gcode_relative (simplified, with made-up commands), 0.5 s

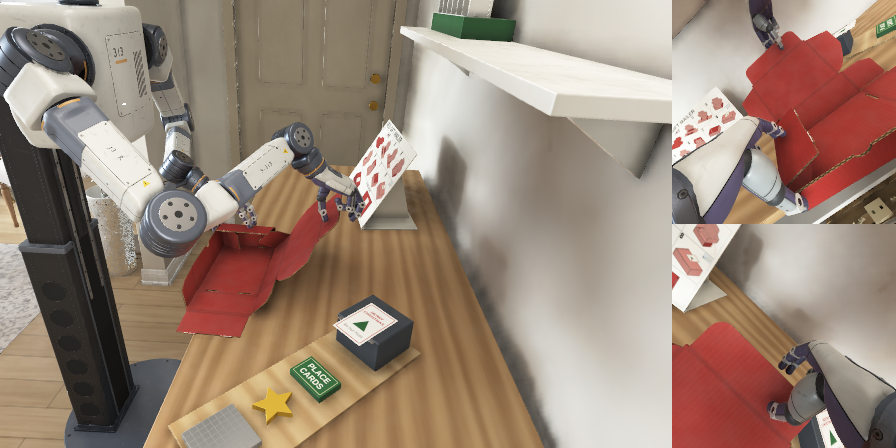R 596 -24 1023, 6 1 -100, 98 17 6, 50, tips 15 14 125, 24 79 126, 6 79 125, -10 40 67, -22 40 60. L 301 120 899, 29 -3 -96, -95 10 -29, 96, tips 16 9 123, 23 -99 126, 6 -107 125, -10 -40 66, -21 -39 60. Camera 574 -954 1485, 2 89 -46, 100 1 6

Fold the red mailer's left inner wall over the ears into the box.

T1 G91 G1 X-58.7 Y3.1 Z25.9 A1.7 B-10.7 C-0.4 S50.0
T2 G91 G1 X0.0 Y0.0 Z0.0 A0.0 B0.0 C0.0 S94.3
T2 M100 (index) 0.9 -3.7 -1.4
